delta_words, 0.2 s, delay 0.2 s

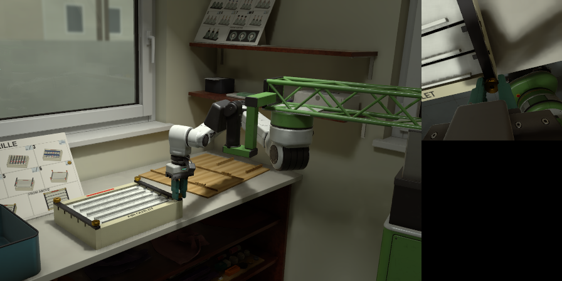R -98 588 1488, -2 100 -1, 76 2 65, 24. Base. Camera 678, 1 25 97, 100 -3 0

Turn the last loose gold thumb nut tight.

R near 1 cw 7 close 10 B500500500
